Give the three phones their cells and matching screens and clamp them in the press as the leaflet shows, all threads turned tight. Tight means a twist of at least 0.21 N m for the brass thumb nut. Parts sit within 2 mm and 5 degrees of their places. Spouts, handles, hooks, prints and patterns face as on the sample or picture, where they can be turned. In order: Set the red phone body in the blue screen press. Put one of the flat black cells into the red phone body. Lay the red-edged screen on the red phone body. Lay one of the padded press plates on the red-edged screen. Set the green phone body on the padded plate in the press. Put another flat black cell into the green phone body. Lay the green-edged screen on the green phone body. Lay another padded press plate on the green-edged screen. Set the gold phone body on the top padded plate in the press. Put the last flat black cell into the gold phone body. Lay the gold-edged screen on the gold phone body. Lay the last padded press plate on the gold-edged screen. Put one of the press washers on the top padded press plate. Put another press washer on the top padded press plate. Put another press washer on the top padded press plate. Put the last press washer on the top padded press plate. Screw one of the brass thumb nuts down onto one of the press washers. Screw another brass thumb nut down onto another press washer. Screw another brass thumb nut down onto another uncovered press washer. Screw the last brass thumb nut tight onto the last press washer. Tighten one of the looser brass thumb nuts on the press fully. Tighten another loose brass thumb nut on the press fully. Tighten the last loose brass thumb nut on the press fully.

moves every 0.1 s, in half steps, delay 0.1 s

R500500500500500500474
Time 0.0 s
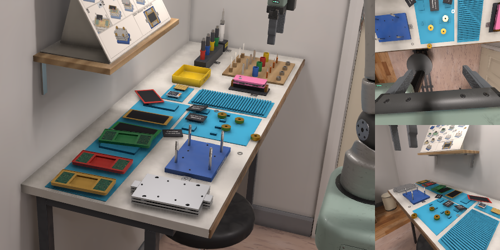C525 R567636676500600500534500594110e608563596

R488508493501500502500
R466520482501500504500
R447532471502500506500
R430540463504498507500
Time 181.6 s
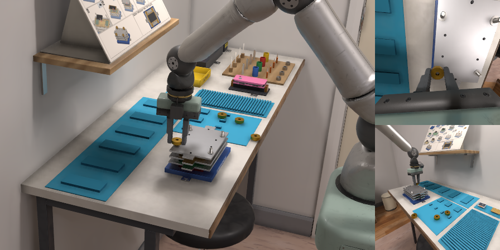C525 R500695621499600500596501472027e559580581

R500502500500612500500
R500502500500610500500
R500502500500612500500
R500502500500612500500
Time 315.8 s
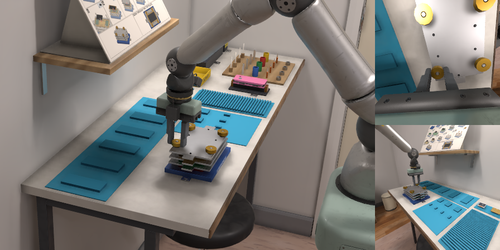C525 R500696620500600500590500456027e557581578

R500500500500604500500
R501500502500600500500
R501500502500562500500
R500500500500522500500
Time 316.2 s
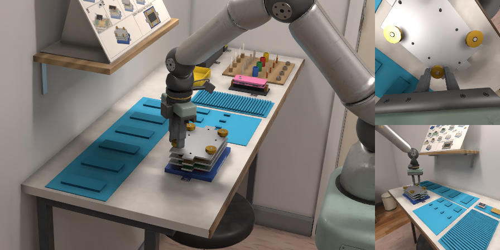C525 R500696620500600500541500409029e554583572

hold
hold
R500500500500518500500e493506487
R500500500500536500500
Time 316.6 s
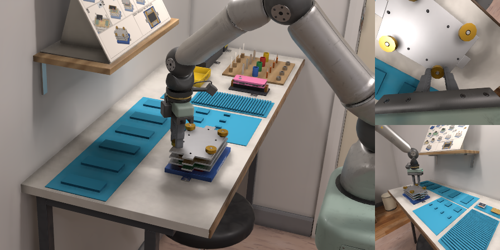C525 R500696620500600500532500405027e554583572

R500500500500528500500
hold
hold
R502500499499506498513
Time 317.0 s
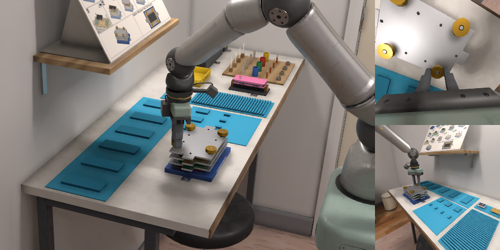C525 R500696620500600500518500402028e553584569

hold
R500500500
hold
R500500500500496500500
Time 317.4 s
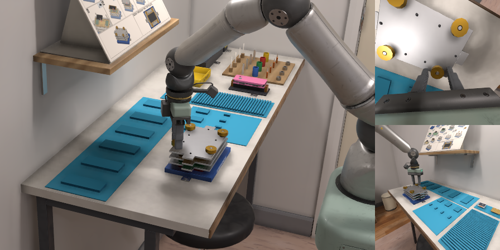C525 R500696620500600500515500401041e552585569

R500492500500472500500
R501484502500444500500
R502478501501418502500
R505476503501402502500
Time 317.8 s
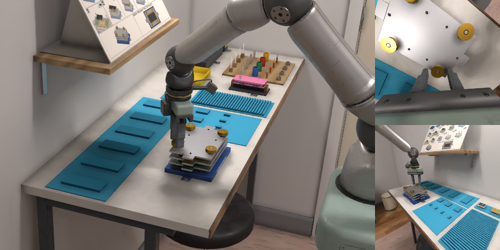C525 R500694620500600500536500407041e554583571

R515484509500394500500
R522494513499392498500
R526500514500392500500
R527500516500394500500
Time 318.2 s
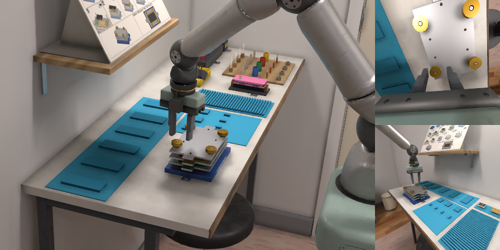C525 R503691622500600500592500460041e560578578

R529500515500394500500
R527500516500392500500
R527498516500392500500
R527498516499392498500
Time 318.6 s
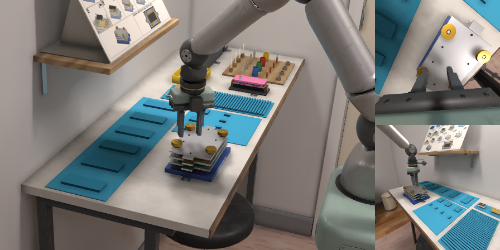C525 R509691625500600500592500540041e567575586

R527500516499392498500
R526500514500392500500
R526500514500392500500
R529500515500392500500
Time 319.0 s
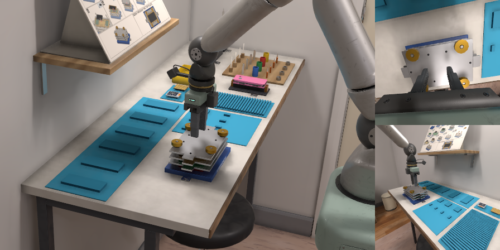C525 R515691629500600500532500595041e573573592

R527500516500394500500
R527500516500394500500
R527500516500392500500
R527500516500392500500
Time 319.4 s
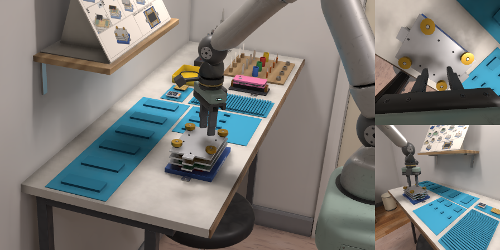C525 R521691632500600500453500588041e579571598

R528500513500392500500
R529500515500392500500
R527500516500392500500
R526502514500392500500
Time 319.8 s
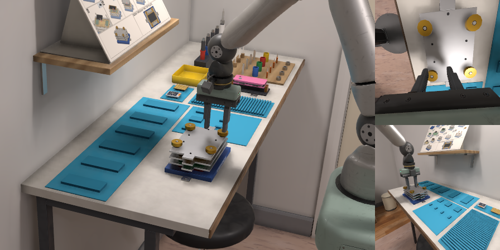C525 R527691635500600500403500525041e585570603

R520508511500394500500
R512514507500398500500
R505518503500412500500
R502518501500428500500
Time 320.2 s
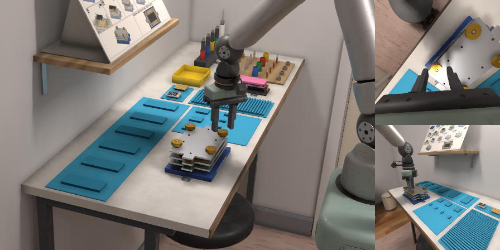C525 R531692638500600500415500447041e590571609

R500516500500450500500
R500510500500470500500e507508517
R500504500500486500500e507504513
R500500500500496500500
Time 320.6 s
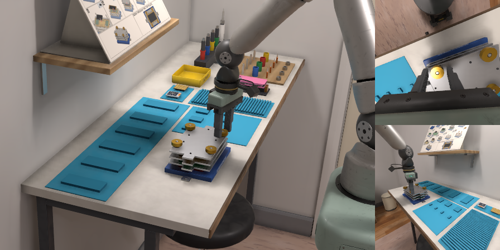C525 R532696638500600500443500418041e591573614

hold
hold
R500500500500500500478
hold
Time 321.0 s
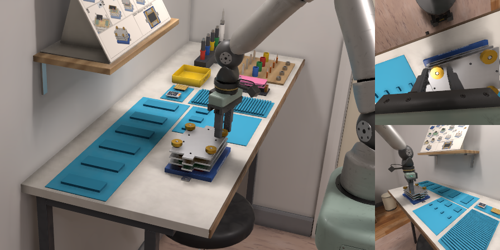C525 R532696638500600500445500417041e591573614

hold
hold
R500500500500508500500
R500500500500546500500
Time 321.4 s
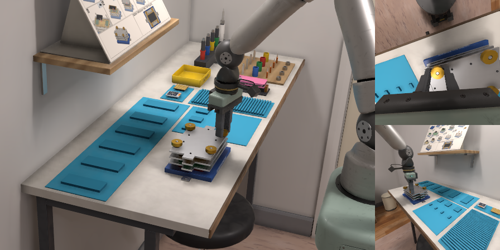C525 R532696638500600500445500416029e591573614

R500500500500588500500
R500500500500608500500
R500500500500610500500
R500500500500610500500
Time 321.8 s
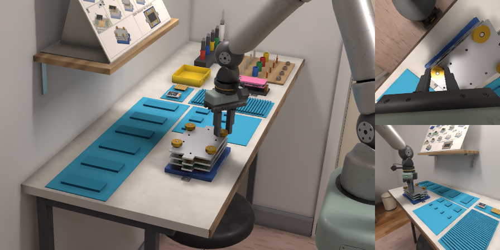C525 R532696638500600500409500459029e589572611

R500500500500610500500
R500500500500610500500
R500500500500610500500
R500500500500610500500
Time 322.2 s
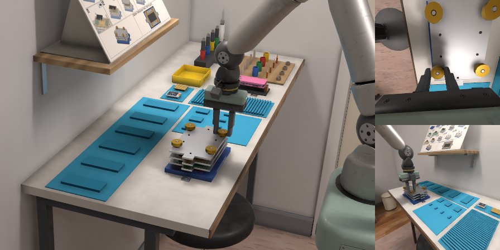C525 R532696638500600500409500540029e585571606

R500500500500610500500
R502500499500608500500
R502500499500608500500
R502500499500610500500
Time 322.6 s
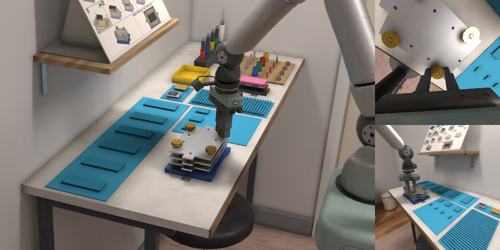C525 R532696638500600500469500595029e581571601

R502500499500612500500
R502500499499610498500
R502500499499610498500
R502500499500610500500
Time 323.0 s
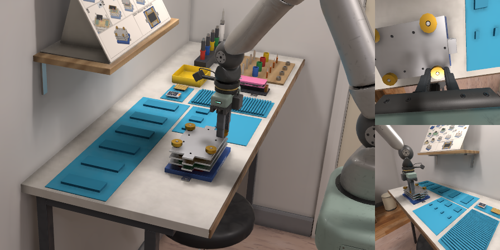C525 R532696638500600500550500587029e578571596

R501500498500610500500
R501500498500610500500
R501500498500612500500
R501500498500612500500
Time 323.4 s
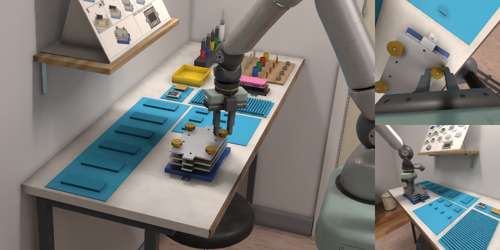C525 R532696638500600500598500521029e574572591

R499502498498610501500
R499502498498610501500
R499502498500610500500
R499502498500610500500
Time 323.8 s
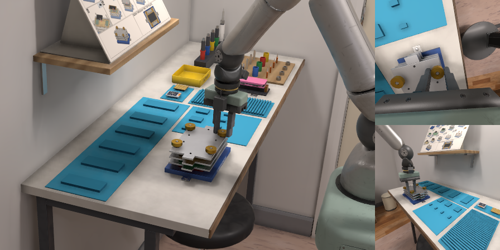C525 R532696638500600500580500441029e569573586

R499500498500604500500
R500500500500564500500
R500500500500522500500
hold
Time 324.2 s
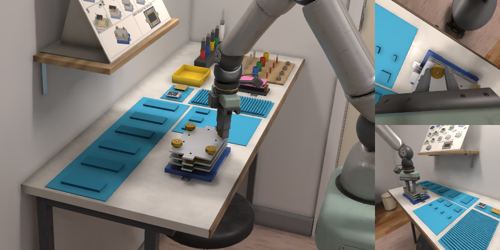C525 R532696638500600500525500403029e565575581

hold
R502502499499546498500e483510482
R502502499499590498500
R499502498500602500500
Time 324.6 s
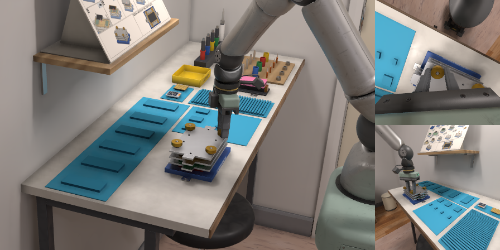C525 R532696638500600500510500400029e564576580

R500502500500594500500
R500500500500560500500
R500500500500524500500
hold
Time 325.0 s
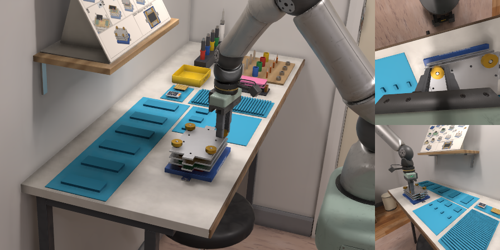C525 R532696638500600500449500414029e559579574

hold
R500500500500502500521
hold
hold
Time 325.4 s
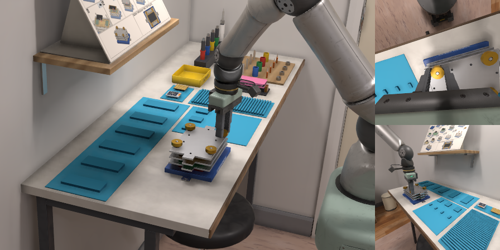C525 R532696638500600500447500415029e559579574

R500500500500500500500
R500498500
R502478499
R506456498
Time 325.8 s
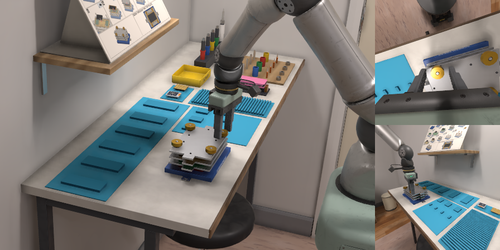C525 R532695638500600500447500415050e559579574

R520438491
R538428486
R549430483
R551440482
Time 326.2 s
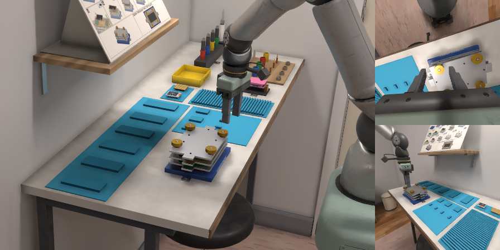C525 R538681636499600500447500415050e570572570

R545452484
R536464486
R525476491
R515484494
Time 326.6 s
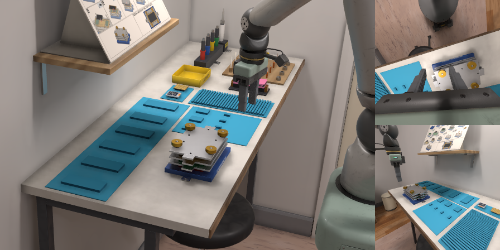C525 R547671633499600500447500415050e587564568

R508492498
R502498499
hold
hold
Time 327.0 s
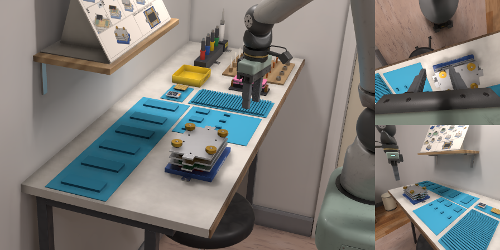C525 R548670632500600500447500415050e591563569

hold
hold
hold
hold
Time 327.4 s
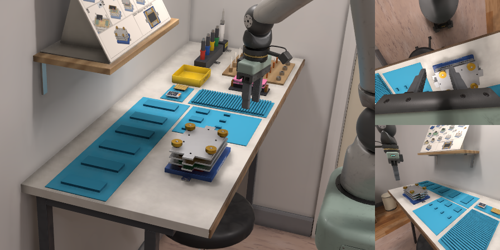C525 R548670632500600500447500415050e591563569

hold
hold
hold
hold
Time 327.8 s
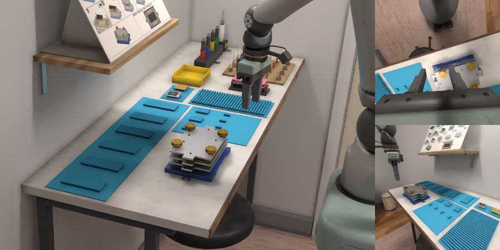C525 R548670632500600500447500415050e591563569

done
